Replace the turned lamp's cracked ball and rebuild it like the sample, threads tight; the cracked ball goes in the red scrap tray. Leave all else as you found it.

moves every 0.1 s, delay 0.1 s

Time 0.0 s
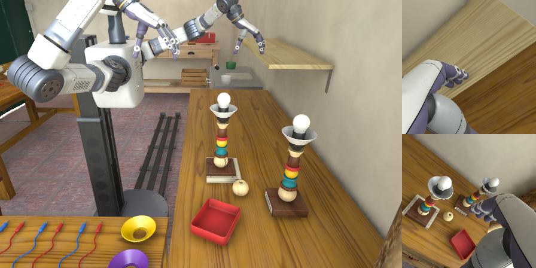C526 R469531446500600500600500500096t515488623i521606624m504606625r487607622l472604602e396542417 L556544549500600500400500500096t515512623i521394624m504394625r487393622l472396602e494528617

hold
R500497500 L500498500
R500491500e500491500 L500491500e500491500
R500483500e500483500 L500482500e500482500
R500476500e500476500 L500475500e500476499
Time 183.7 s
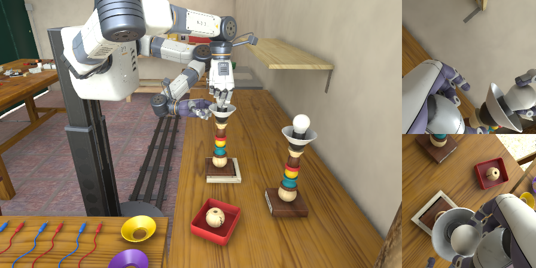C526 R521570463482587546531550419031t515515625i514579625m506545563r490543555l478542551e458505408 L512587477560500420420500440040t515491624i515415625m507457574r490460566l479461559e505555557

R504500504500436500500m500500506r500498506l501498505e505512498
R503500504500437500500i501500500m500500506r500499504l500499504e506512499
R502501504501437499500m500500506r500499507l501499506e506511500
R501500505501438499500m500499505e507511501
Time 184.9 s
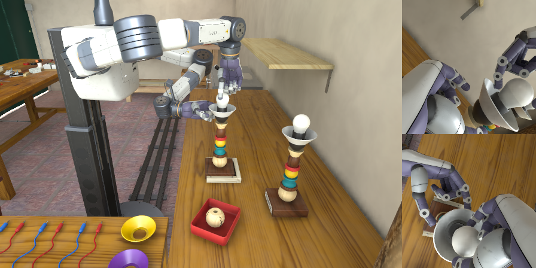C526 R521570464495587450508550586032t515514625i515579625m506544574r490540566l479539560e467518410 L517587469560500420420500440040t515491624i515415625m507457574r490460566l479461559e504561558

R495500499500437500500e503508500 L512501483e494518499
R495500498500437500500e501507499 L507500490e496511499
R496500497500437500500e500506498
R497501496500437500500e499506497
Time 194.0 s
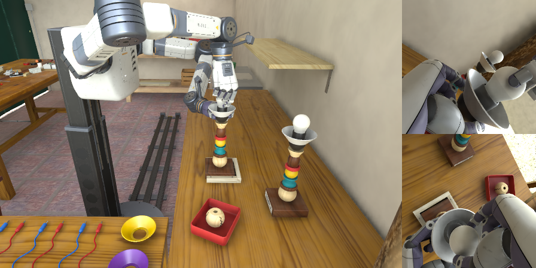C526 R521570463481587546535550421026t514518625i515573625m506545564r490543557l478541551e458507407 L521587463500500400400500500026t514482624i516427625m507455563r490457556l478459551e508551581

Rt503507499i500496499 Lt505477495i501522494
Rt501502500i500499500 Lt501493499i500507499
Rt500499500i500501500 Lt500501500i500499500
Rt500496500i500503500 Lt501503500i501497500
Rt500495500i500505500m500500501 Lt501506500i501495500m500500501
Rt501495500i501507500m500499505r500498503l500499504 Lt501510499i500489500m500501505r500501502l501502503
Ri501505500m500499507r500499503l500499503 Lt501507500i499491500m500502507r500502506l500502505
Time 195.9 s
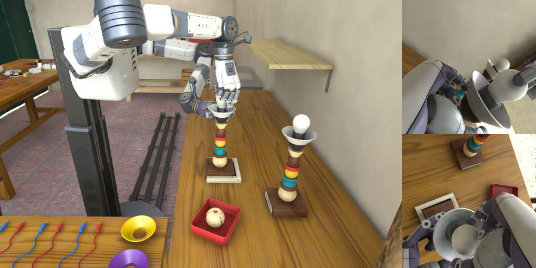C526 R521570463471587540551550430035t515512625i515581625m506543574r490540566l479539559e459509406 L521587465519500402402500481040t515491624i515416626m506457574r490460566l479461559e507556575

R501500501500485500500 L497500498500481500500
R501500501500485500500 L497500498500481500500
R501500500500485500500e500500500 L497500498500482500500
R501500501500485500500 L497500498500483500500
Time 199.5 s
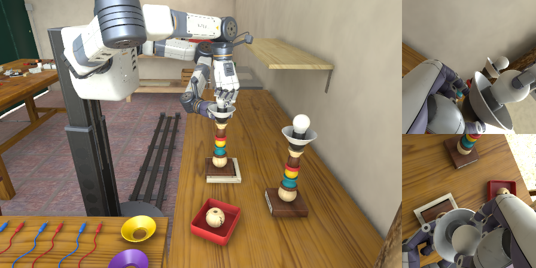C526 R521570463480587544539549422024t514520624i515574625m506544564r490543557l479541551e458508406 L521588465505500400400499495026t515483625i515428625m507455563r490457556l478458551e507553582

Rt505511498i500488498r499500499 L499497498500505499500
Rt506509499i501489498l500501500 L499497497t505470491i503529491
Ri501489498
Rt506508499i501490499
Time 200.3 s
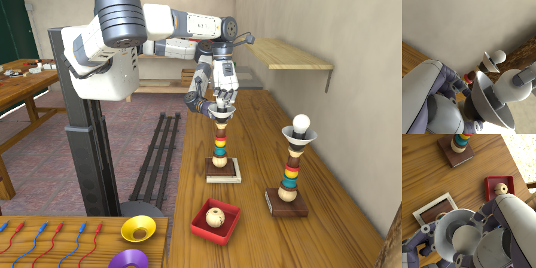C526 R521570463481587545535549420025t516520624i515574626m506545563r489543556l478542551e458508406 L521588466500500400400499500022t512480624i515429625m507455563r490457556l478458551e507552583

Lt507470491
L499500500500500500500
hold
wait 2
L499500500
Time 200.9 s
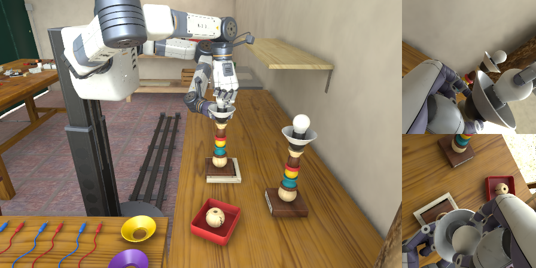C526 R521571463481587545535549420025t516519625i515574626m506545563r489543556l478542551e458508406 L521588466500500400400500500022t514479624i515429625m507455563r490457556l478458551e507552583

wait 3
Rt502508499i500492499 Lt504476494i503522494
Rt501503500i500497500 Lt502491498i501509498
Rt500499500i500501500 Lt500501500i500499500
Rt500497500i500503500 Lt500503500i500497500
Rt500495500i500505500 Lt500504500i500496500
Rt500493500i500507500m500499505r500500503l500500502 Lt501512500i500488500m500501505r500501502l500500502
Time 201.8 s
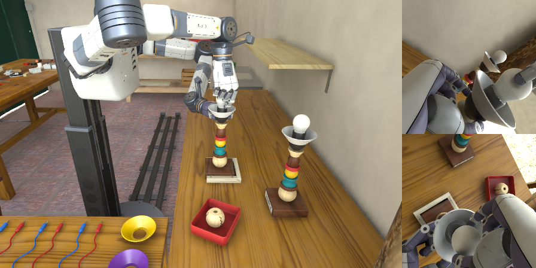C526 R521570463481587546535549420029t516517625i515577626m506545563r489543556l478542551e458508406 L521588466500500400400499500026t513482624i514426625m507455563r490457556l478458551e507552583

Rt500496500i500504500m500499506r500500504l501498505 Lt501510500i501487500m500500506r500502506l501502505
Rm500500506r501496505l500498503 Lt501506500i501493500m500500506r500501504l501503505
Rm500500506r500498505l501498505 L501500500t501501500i501499500m500500506r500501502l501502504
Rm500499505r500500503 Li500502500m500501505r500502503l500500503
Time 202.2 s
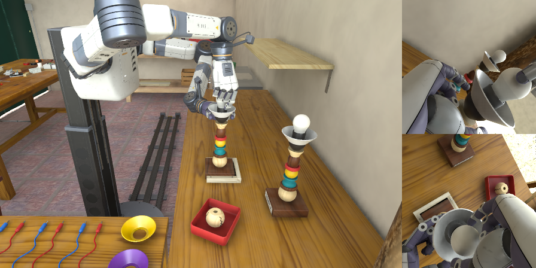C526 R521570463481587546535550420036t516512625i515581626m506545569r490541561l478540555e458508406 L521588466500500400400499500041t515492624i515414625m507456569r490459561l479460556e507552583

Rr500501503l501499503 Lt500499500r500502504l500500502
Rt499500500r500500502 Ll500500502
Rm500500501l500500501 Lr500500502
Rr500499501l500500501 L500498498m500500501
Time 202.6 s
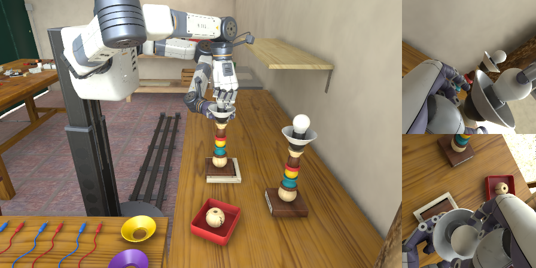C526 R521570463481587546535550420036t515512625i515581626m506543574r490541565l479539559e458508406 L521588466500500400400499500039t515491624i515416625m507457574r490461564l478461559e507552583

L500496495r500499501
R500500500500495500500 L499496496500498499500r500499501
R501500500500489500500 L498498498500494499500
R501500501500485500500 L497500500499488500500
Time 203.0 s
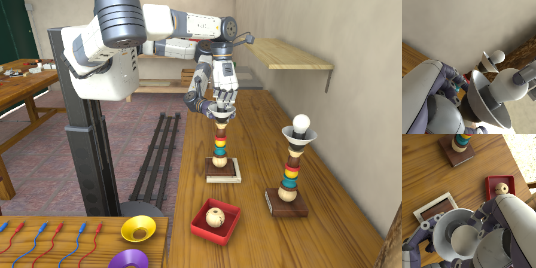C526 R521570463479587545539550422036t515512625i515581626m506544574r490540566l479539560e458508406 L521587465502500400400500498039t515491624i515416625m507457574r490460566l478461559e507552581

R501500501500485500500 L497500500499484500500
R501500500500485500500 L497501499500482500500
R501500500500485500500 L496500498500482500500
R501500501500485500500 L496500498500482500500
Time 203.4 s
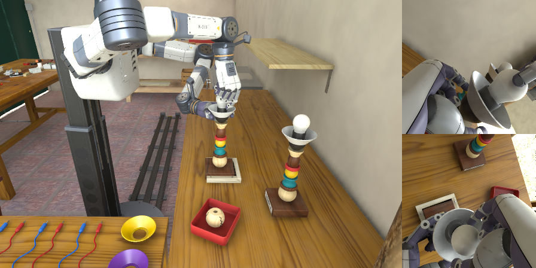C526 R521570463470587539554550432036t515512625i515581626m506544574r490540566l479539560e459510406 L521587465524500403403500476039t515491624i515416625m507457574r490460566l478461559e506558574

R501500501500485500500 L497500499500482500500
R501500501500485500500 L497500499500482500500
R501500501500485500500e500500500 L497500498500482500500
R501500501500485500500 L497501498500485500500
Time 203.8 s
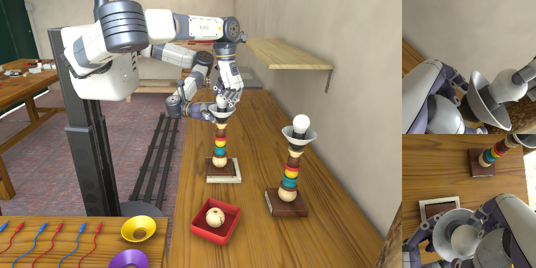C526 R521570463462587532567550445036t515512625i515581626m506544574r490540566l479539560e460511406 L520587465548500412412500452039t515491624i515416625m507457574r490460566l478461559e504565563

R500500501500486500500 L498500498500488500500
R500500501500491500500 L500500500500493500500
R500500501500496499500 L500500500
hold
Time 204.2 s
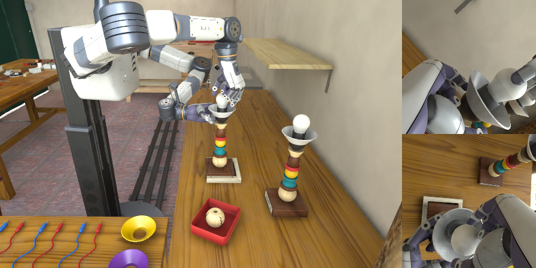C526 R521570463457587525575550457036t515512625i515581626m506544574r490540566l479539560e460511406 L520587465560500420420500440039t515491624i515416625m507457574r490460566l478461559e502568558

R500500500500500500500
hold
hold
Rt500505500i500495500 Lt500489500i500511500
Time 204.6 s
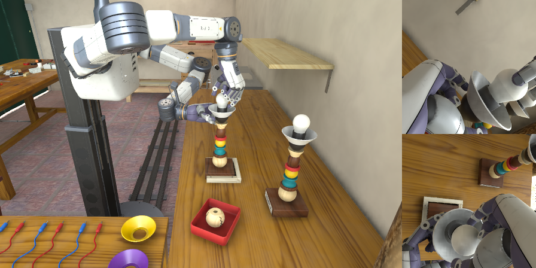C526 R521570463457587525576549457036t515512625i515581626m506544574r490540566l479539560e460511406 L520587465560500420420500440039t515491624i515416625m507457574r490460566l478461559e502568558

Lt500488500i500513500
Ri500495500 Lt500489500i500512500
Rt500504500i500495500 Lt500502500i500501500
Rt500501500i500498500 Lt501490499i501511498m500500498r500500499l501500499
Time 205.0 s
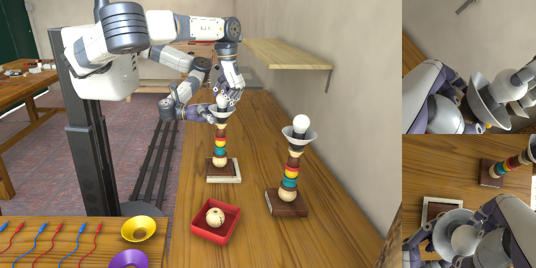C526 R521570463457587525576549457027t515517625i515576626m506544574r490540566l479539560e460511406 L520587465560500420420500440028t515484624i515425625m507457574r490460566l479461559e502568558

Rt501507499i501491499m500500499l500500499 Lt502478495i503522494m500500497r500500497l501500497
Rt501516497i502482496m500500497r500500497l501500497 Lt503469492i504530491m500500497
Rt501522495i502477494 Lm500500497r500500497l500500497
Rt501517496i502482495m500500497r500500497l501501497 Lt502469491i504531490m500500497r500500497
Rt500515497i502483496m500500497r500500497l501500497 L500500500m500500497r500500497l500499498
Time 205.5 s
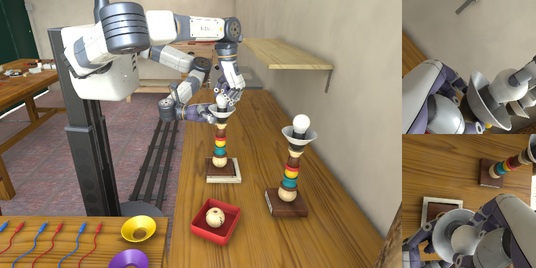C526 R521571463457587525576549457024t516520624i515573625m506544571r490540563l479539556e460511406 L520587465560500420420500440025t515482624i514426625m507457570r490460562l479460555e502568558

R500499500500503500500t500513497i502486497m500500497l500500498 L500500500500503500500t503469491m500500497r500500497l501499498
R500499499501506500500t499512498m500500497r500500497l500500498 L501501500500506500500
R500499499501510500500t499511498i501487498m500500497r500501497l500500498 L502500501500510500500m500500497r500499497l500499498
R499499499500513501500t500511498m500500497l500501498 L502500501500514501500
